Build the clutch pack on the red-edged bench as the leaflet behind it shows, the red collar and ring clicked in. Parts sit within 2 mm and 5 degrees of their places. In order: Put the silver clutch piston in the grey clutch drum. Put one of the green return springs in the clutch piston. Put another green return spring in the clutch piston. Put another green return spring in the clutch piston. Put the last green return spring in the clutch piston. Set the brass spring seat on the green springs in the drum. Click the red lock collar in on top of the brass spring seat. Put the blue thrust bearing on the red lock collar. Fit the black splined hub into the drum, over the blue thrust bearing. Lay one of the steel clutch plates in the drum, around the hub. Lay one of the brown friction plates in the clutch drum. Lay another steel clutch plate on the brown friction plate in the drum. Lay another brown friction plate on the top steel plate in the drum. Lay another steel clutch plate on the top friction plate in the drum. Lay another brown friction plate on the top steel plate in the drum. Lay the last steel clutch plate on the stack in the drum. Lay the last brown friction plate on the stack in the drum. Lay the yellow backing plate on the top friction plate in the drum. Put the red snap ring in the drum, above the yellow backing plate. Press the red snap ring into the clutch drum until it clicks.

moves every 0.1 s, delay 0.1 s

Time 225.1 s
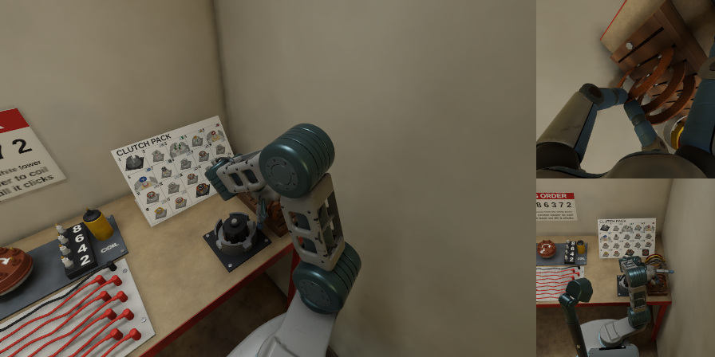C540 R513644397552576538438503579000t500490658i624500638m500510658r376500639e511556329

Rt500532473m500454453r507500506
Ri493500505r507500506
R500498500i493500505r507500506
R500487500i493500505r507500505
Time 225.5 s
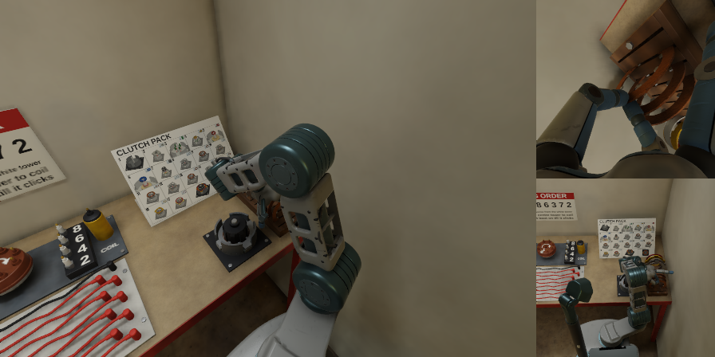C540 R513645396552577538438503579000t500493655i617500644m500507656r382500643e511556328

R500476500i493500505r506500505
R499472497500498498500t500530476i493500505r505500504
R498474494499497495500i493500505r506500504
R493483487499494490500i493500504r503500502
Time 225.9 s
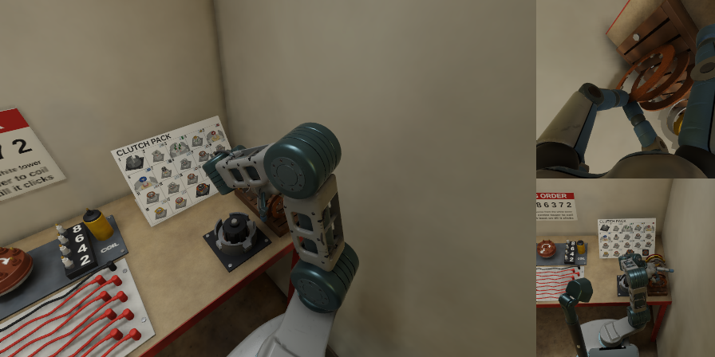C540 R513636396552576539437503578000t500493655i609500649m500507656r389500649e513554326

R489494481498491486500i494500504r501500500
R486502477498490483500i496500502r501500501
R485506477498490483500i497500502r502500501
R485508478498490484500i499500500r504500502
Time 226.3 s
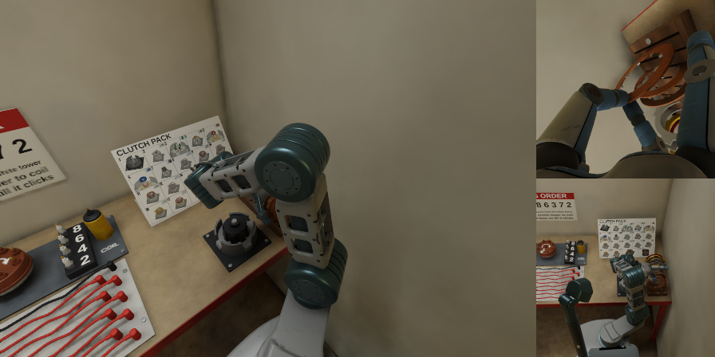C540 R509632389560567543430517570000t500493655i602500654m500507656r392500651e507554325

R485509479498490484500i499500500r501500501
R484510480497490484500r503500501
R482509481497489484500i498500501r503500502
R482509482497489484500i497500501r501500500
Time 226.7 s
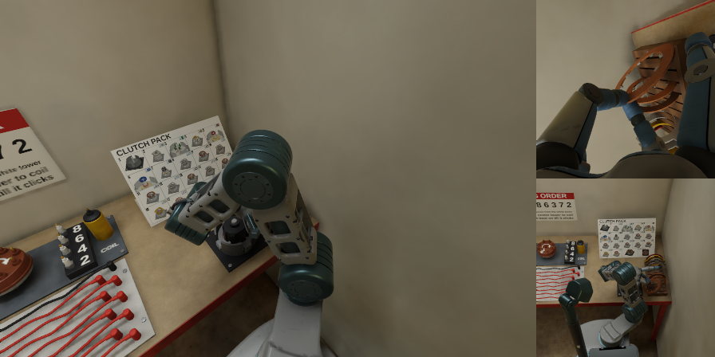C540 R503636381567554552427536557000t500493655i601500654m500507656r394500652e494557323

R483509483497490484500r502500501e466515487
R482509485497490485500
R482508486497489485500r503500501
R481507487496489485500
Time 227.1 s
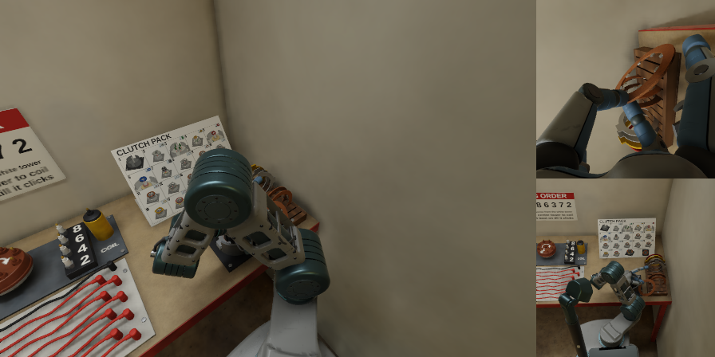C540 R495639374569540561429555544000t500493655i598500655m500507656r397500654e479562317

R480507488496489484500r503500501
R480507489497490484500r504500502
R480506490497490485500
R480505492496490485500
